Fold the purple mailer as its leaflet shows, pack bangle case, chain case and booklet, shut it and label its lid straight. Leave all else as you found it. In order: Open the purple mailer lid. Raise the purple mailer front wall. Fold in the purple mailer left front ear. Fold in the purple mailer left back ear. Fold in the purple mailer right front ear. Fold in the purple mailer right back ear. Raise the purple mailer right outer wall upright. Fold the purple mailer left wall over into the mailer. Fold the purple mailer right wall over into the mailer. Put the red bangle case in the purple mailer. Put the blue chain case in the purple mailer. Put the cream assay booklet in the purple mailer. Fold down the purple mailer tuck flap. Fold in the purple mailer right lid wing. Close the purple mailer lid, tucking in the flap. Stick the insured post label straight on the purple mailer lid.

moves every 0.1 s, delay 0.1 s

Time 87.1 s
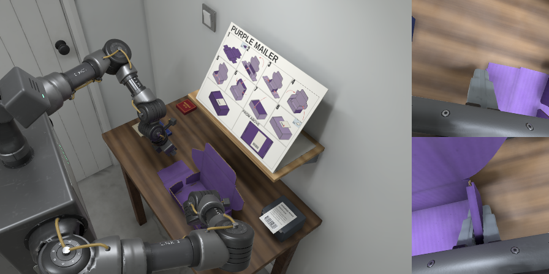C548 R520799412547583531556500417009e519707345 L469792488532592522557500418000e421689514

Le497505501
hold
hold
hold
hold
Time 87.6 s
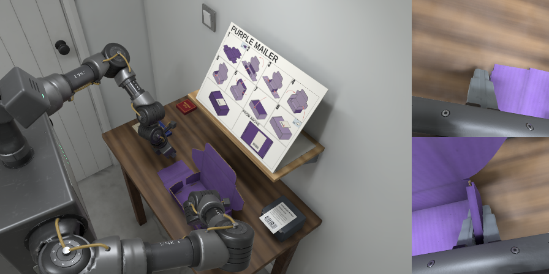C548 R520799412547583531556500417009e519707345 L469796489533592522556500417000e419692515

hold
L502501498
L502501497
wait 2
L501500500
hold
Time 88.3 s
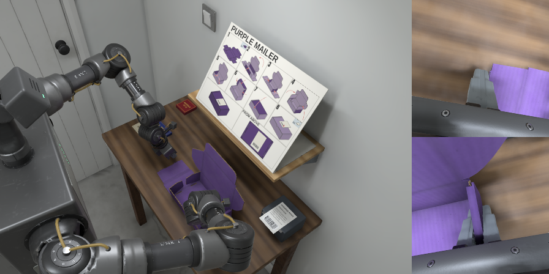C548 R520799412547583531556500417009e519707345 L469797488533592522556500417000e420693514

R501504500502499497490 L502503500
L502511499
L502517498
L502515498
L503510497
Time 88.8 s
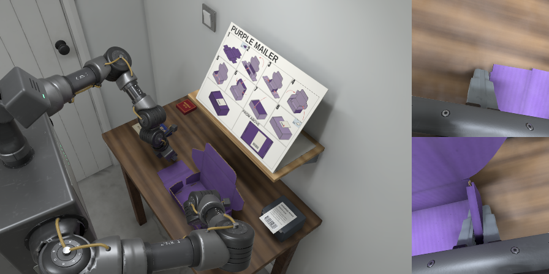C548 R520799412546583531556500417009e519707345 L470801488533592522556500417000e420695513

L504504496
L505502494
L505502494
L505500495
L504497496
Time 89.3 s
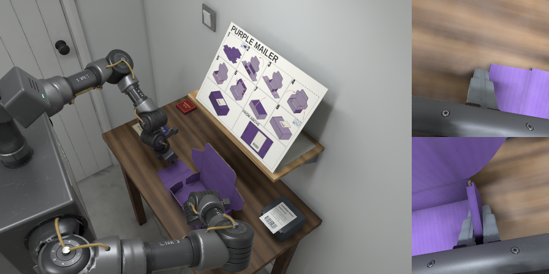C548 R520799412546583531556500417009e519707345 L470802486532592523556501417000e422697512

R501504501 L504493496
L503487495
L505483493
R501504502503499496500 L507481490
L509480487
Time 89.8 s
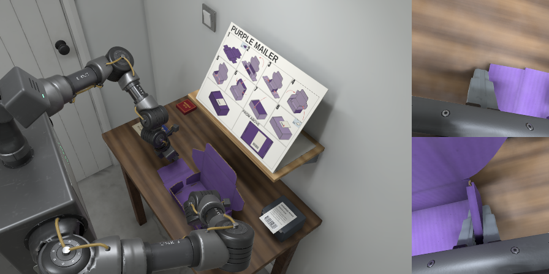C548 R520799412546583531555500417009e519707345 L472797485532592523556501417000e423694512

L512481483
L509486486497500499500
L498499502493500496500e479498514
L487515517488500493500
L485527519483500490500
